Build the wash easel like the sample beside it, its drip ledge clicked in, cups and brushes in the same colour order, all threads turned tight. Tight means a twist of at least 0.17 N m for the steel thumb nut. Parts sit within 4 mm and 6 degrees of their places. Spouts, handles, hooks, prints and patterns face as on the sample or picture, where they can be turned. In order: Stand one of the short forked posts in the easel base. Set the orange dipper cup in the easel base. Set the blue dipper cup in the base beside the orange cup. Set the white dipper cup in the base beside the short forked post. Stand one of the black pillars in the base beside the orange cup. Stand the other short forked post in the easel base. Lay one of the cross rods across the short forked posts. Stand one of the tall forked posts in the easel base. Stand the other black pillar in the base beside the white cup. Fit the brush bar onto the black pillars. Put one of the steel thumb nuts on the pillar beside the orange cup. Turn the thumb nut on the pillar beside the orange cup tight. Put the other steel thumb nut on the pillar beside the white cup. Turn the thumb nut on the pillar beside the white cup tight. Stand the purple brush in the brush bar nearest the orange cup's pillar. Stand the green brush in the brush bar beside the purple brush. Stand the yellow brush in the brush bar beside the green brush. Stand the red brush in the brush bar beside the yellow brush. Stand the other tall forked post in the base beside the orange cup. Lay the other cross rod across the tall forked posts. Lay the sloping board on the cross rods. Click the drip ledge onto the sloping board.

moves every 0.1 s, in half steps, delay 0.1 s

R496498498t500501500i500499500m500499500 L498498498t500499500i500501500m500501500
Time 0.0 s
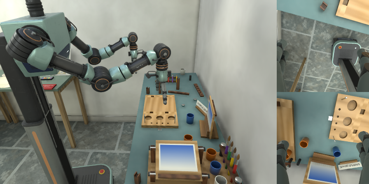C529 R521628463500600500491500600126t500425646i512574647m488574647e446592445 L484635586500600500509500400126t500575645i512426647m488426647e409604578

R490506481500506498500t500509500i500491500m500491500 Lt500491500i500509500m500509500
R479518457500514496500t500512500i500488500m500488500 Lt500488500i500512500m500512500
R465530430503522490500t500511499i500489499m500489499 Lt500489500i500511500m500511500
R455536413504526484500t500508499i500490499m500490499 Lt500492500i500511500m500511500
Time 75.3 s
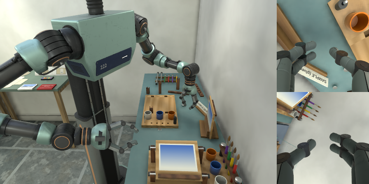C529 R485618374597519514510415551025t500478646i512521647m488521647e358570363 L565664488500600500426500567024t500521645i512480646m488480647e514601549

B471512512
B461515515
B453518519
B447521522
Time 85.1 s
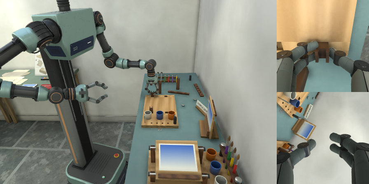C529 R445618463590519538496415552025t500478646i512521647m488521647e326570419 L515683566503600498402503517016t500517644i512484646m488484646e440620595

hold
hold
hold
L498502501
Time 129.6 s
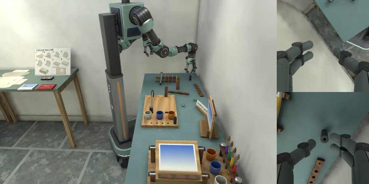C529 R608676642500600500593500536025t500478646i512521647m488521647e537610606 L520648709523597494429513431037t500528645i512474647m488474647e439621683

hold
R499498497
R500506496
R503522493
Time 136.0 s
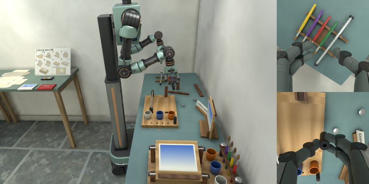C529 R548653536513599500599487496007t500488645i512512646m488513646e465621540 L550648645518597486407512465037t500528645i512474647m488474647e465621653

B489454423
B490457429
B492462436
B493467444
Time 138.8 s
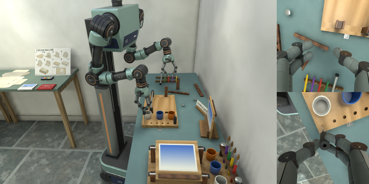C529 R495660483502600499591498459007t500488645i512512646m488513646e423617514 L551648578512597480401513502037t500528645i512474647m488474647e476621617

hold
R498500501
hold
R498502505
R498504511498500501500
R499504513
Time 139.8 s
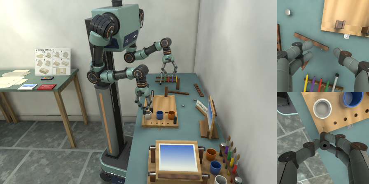C529 R496661485502600498591498459007t500488645i512512646m488513646e424617519 L551648578512597480401513502037t500528645i512474647m488474647e476621617

hold
R498500501
R499502498
R499506498
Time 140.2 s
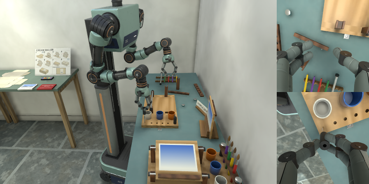C529 R496661484502600498591498459007t500488645i512512646m488513646e424617519 L551648578512597480401513502037t500528645i512474647m488474647e476621617

R499510498502500499500
R498526501
R498542501
R498554501
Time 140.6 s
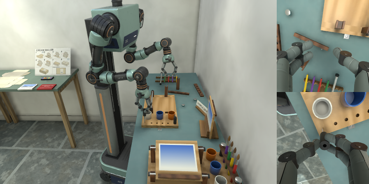C529 R496666484502600499591498459007t500488645i512512646m488513646e423617517 L551648578512597480401513502037t500528645i512474647m488474647e476621617

R498556501
R498556501
R498548501
R500530500
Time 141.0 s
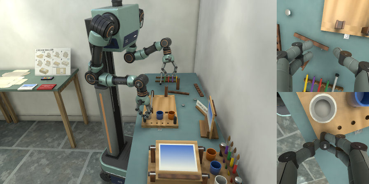C529 R496677484502600499591498459007t500488645i512512646m488513646e422617516 L551648578512597480401513502037t500528645i512474647m488474647e476621617

hold
R498502501
hold
Rt500511495i500492497m500491497
Rt500504498i500497499m500497499
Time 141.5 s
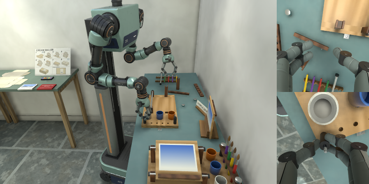C529 R496679484502600499591498459007t500488645i512512646m488513646e422617516 L551648578512597480401513502037t500528645i512474647m488474647e476621617

R500500500t500499500i500501500m500501500
Rt500498500i500502500m500502500
R498498501t500497500i500503500m500503500
R498486501t500496500i500504500m500504500
R498472501t500493500i500507500m500507500
R500464500t500495500i500508500m500507500
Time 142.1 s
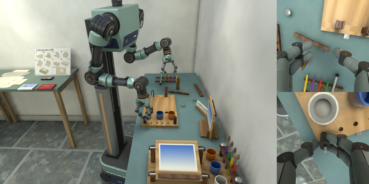C529 R496678484502600499591498459014t500484645i512515646m488516646e422617516 L551648578512597480401513502037t500528645i512474647m488474647e476621617

R498468501i500504500m500503500
R498480501
R498492501m500499500
Ri500499500m500499500
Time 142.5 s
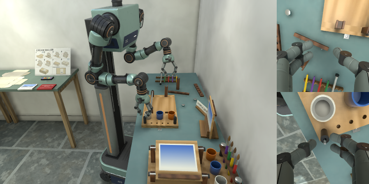C529 R496673484502600499591498459025t500479645i512521646m488521646e422617517 L551648578512597480401513502037t500528645i512474647m488474647e476621617

hold
R500494500500498500500t500497500i500502500m500502500 L503498503i500501500m500501500
R503470497500484500500 L528500513502502499500t500496499i500504499m500504499
R507442491497468499500 L556500524504504500500t500498500i500501500m500501500
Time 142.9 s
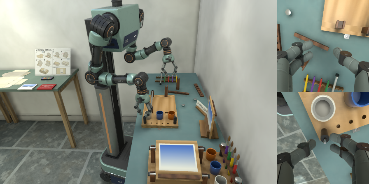C529 R496672484502600499592498460026t500478645i512521646m488521646e422617517 L552647578512597480401513502037t500528645i512474647m488474647e477621618

R517416483497452497500 L586500536506506500500t500496499i500504499m500504499
R526406473497440497500 L601498543508506499500t500500501i500499500m500499500
R542414457492432490500 L607498548509506501500
R552434440490432485500 L606500544509504501500
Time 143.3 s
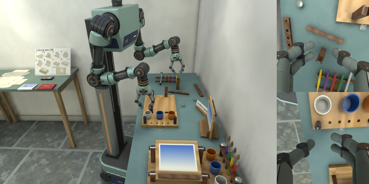C529 R500655480505600498600495495029t500476646i512523646m488523646e426619512 L570648586511598484401512506032t500525645i512476646m488476646e496620630

R561456428491436488500 L603506543509502501500
R568474419492440495500 L601518541508500499500
R572490418494448502500 L590540537508500499500
R574494419496452506500 L582562538508498499500
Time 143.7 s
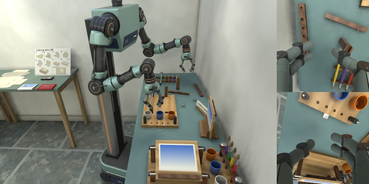C529 R514647465513599496591490539029t500476646i512523646m488523646e433620487 L591651595510599490401511509033t500526646i512475646m488475647e516615635

R575496421496456506500 L569580532509496501500
R570498425496456506500 L562588528508494499500
R559502435495456504500 L553596523508494499500
R544506452496460500500 L546594519506494500500
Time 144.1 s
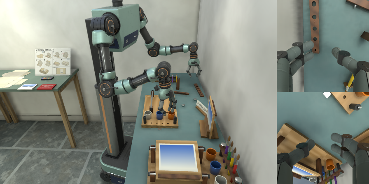C529 R527647450509600497577495564029t500476646i512523646m488523646e450618472 L605665601509600495401509506033t500526646i512475646m488475647e524613629

R522506473497474497500 L533586515506494500500
R507500489 L520570508
L505540502
L498514501
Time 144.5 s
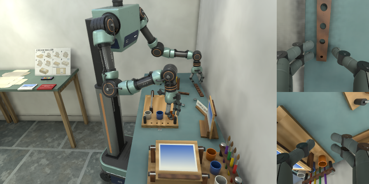C529 R534648444510599497563496577029t500476646i512523646m488523646e456616468 L613684604508600500400508503033t500526646i512475646m488475647e531611621

hold
hold
R498500501 L500512500
L502526499
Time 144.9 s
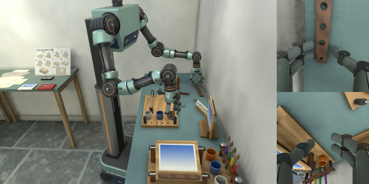C529 R534648444510599497563496577029t500476646i512523646m488523646e456616468 L613685604509600500400509503033t500526646i512475646m488475647e531611621

L500532500
L500526500
L500516500
L498506501
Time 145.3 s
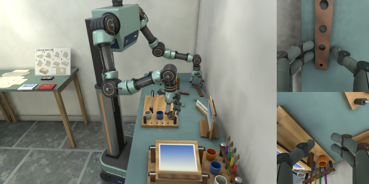C529 R534648444510599497563496577029t500476646i512523646m488523646e456616468 L614691604508600500400508503033t500526646i512475646m488475647e533611619

hold
hold
Lt500495500i500504500m500504500
Li500505500m500505500
Lt500494500m500505500
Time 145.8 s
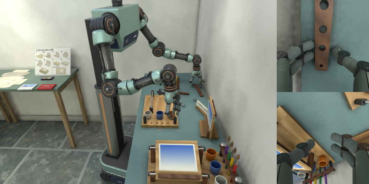C529 R533648444510599497563496577029t500476646i512523646m488523646e456616468 L613691604508600500400508503032t500525646i512476646m488476647e533610618

Lt500495500i500505500m500505500
Lt500499500i500500501m500505500
Lt500495498i500503499m500503499
Lt500487495i500509497m500508497
Lt500479491i500515494m500514494
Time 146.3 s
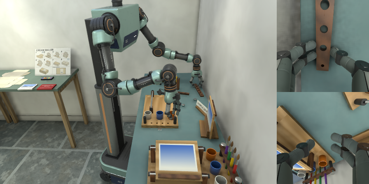C529 R533648444510599497563496577029t500476646i512523646m488523646e456616468 L613691604508600500400508503024t500521646i512480647m488481647e533610618

Lt500478491i500516494m500516494
hold
hold
R488498507498482501500 L496478500500512500500
R476498511496464501500 L490450495500524500500
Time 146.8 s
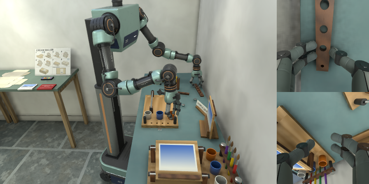C529 R533648444510599497563496578029t500476646i512523646m488523646e456616468 L613691604508600500400508504021t500519645i512481646m488481646e533611618

R464498513494448502500 L476420488499538498500
R457498516494436500500 L463402480499548498500
R455498517494432500500 L456396474499556498500
R457498516494432500500 L455396470499558498500
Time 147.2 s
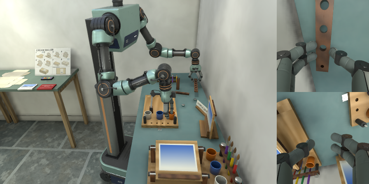C529 R527648447511599497529500596029t500476646i512523646m488523646e449616468 L609675601509600497406510531021t500519645i512481646m488481646e527613623

R464500513494442502500 L451404467499560498500
R474500510496456501500 L446414465499560498500
R485498506498478501500 L439436461497558499500
R493498503500492500500 L429454454497558497500
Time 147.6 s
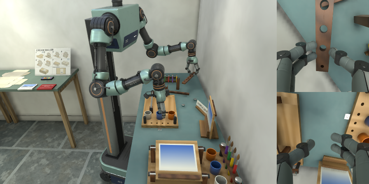C529 R520648449511599497492504600029t500476646i512523646m488523646e440615466 L598657594509599493427512567021t500519645i512481646m488481646e521615627

L421476448499558496500
L415490444498556494500
L409498440498554494500
L404500437498550494500
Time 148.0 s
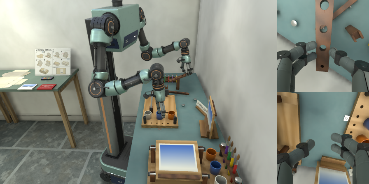C529 R520648449511599498491503600029t500476646i512523646m488523646e439615465 L584652584509599489456514589021t500519645i512481646m488481646e511619623

L416498446498542494500
L433498457499532496500
L464498477499516498500
R501498502 L486500492
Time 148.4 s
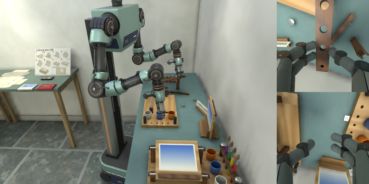C529 R520648449511599498491503600029t500476646i512523646m488523646e439615465 L566652572509598485487517598021t500519645i512481646m488481646e493623610

hold
L499500503499500503500
L499498503
hold
